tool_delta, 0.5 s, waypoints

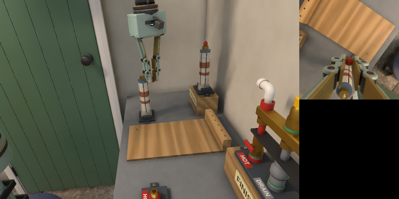R -14 279 743, 1 100 -1, -89 1 -46, 16. Base. Camera 534, -4 46 89, 100 9 0

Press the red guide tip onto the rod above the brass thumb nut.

R402499481499499500484 B500500500
